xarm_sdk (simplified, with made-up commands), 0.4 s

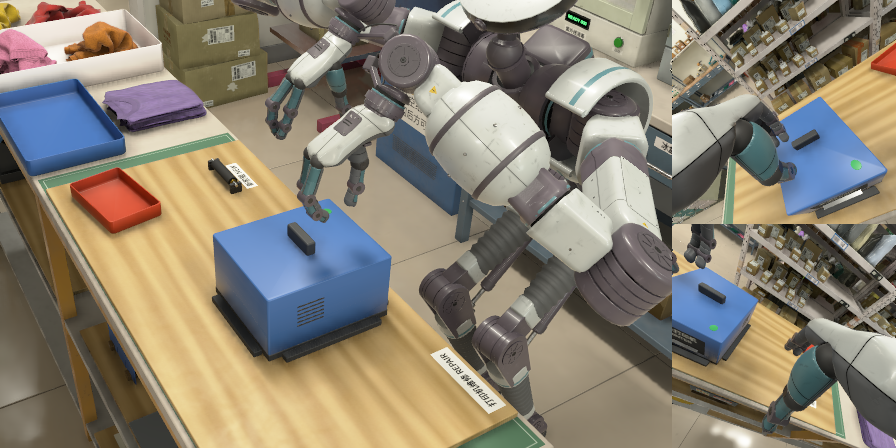R 565 -93 1072, 0 0 -100, 100 -8 0, 119, tips 21 -14 152, 30 130 154, 6 130 155. L 690 178 1085, -1 0 -100, -100 1 1, 41, tips 22 -27 153, 30 -88 155, 6 -88 154. Base. Camera 1303 1100 1815, -46 -68 -57, -84 54 3
right.set_servo_cartesian([564.8, -93.1, 1071.9, 179.9, 0.0, 85.4])
right.set_gripper_position(850)
right.move_thumb(21.3, -13.6, 151.9)
right.move_index(30.0, 129.6, 153.6)
right.move_middle(5.7, 130.2, 154.5)
left.set_servo_cartesian([690.1, 177.8, 1085.3, 179.5, 0.2, -90.5])
left.set_gripper_position(291)
left.move_thumb(21.8, -26.5, 153.2)
left.move_index(29.6, -87.8, 154.9)
left.move_middle(6.0, -87.7, 154.5)
base.move(0.0, 0.0, 0.0)

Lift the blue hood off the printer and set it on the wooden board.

right.set_servo_cartesian([564.8, -93.0, 1072.0, 179.9, 0.0, 85.5])
left.set_servo_cartesian([718.2, 146.7, 1068.9, 180.1, 0.2, -90.5])
left.set_gripper_position(276)
left.move_thumb(21.7, -28.6, 153.1)
left.move_index(29.6, -87.8, 154.7)
left.move_middle(6.0, -88.0, 154.3)
base.move(0.1, 0.1, 0.0)
